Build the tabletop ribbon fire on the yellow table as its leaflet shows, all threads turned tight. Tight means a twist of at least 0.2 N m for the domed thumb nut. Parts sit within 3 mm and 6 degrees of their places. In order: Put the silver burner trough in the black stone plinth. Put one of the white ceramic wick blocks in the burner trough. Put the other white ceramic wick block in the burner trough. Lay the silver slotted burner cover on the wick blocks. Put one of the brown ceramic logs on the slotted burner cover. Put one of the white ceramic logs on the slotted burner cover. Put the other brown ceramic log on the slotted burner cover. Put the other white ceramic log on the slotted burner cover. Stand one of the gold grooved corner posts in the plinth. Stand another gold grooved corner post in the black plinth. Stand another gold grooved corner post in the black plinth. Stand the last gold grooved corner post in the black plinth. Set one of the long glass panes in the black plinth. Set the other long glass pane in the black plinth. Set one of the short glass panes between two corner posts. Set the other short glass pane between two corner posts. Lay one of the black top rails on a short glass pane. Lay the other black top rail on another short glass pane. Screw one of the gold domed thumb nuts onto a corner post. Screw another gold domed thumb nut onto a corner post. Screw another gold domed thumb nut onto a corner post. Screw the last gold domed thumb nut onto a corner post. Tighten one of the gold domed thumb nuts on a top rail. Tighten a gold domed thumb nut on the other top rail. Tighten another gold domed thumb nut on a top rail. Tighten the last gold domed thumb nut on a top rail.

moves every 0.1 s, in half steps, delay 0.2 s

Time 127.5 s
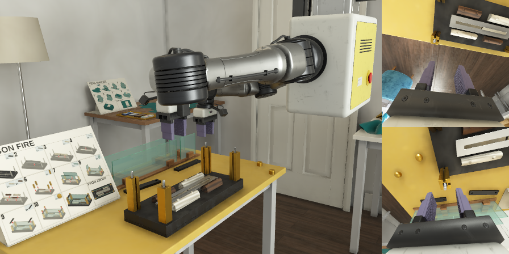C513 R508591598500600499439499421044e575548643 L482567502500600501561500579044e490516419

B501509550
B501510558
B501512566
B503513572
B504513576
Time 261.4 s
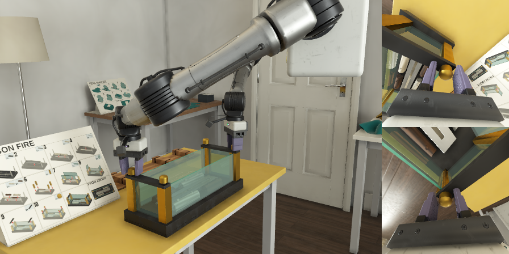C513 R536600577500600500468500595028e560511643 L446600518500600500403500525037e478530447

R500500500499500498500
L502500499500500500500
R500500500500500500500
R499500498500508500500 L502500499500508500500
R499500498500550500500 L502500499500550500500e494488500
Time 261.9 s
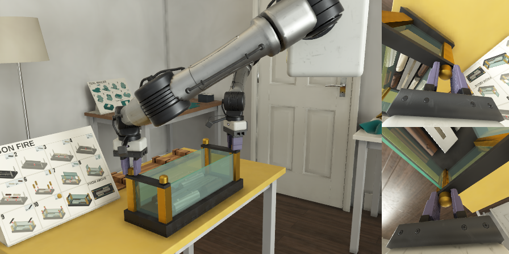C513 R536600577500600500468500595026e560511643 L446600518500600500403500525026e478530447

R499500498500594500500 L502500499500594500500
R499500498500616500500 L502500499500616500500
R499500498500620500500 L500500500500620500500e489480505
R499502498500620500500 L500500500500620500500
R499502498500618500500e525522498 L500500500500618500500
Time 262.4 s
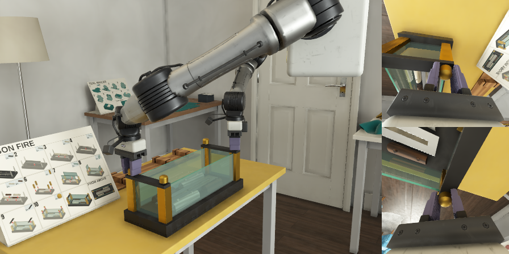C513 R536600577500600500546500589026e567516643 L446600518500600500450500587026e476526448

R499502498500618500500 L500500500500618500500
R499502498500620500500 L500500500500620500500e493482503
R499502498500620500500 L500500500500620500500
R499502498500620500500 L500500500500620500500
R499502498500620500500 L500500500500620500500e493484503
